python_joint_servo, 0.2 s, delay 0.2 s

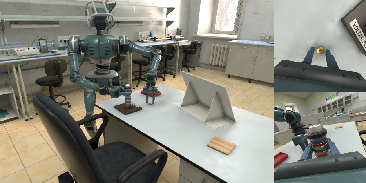R joints 40 -2 -59 60 -41 16 -106, 546 209 129, 42 91 0, 91 -42 0, 45. L joints 72 56 -93 78 83 -71 -2, 496 379 25, 0 1 -100, -44 -90 0, 38. Torso joints 373. Base. Camera 1824 99 618, -93 12 -35, 13 99 0
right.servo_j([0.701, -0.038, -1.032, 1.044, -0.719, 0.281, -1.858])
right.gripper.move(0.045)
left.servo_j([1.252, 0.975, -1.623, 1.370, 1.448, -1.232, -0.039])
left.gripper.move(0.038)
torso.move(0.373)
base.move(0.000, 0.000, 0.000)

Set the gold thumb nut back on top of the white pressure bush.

right.servo_j([0.665, -0.069, -0.983, 0.993, -0.728, 0.321, -1.918])
right.gripper.move(0.036)
left.servo_j([1.241, 0.965, -1.626, 1.355, 1.446, -1.218, -0.041])
left.gripper.move(0.000)
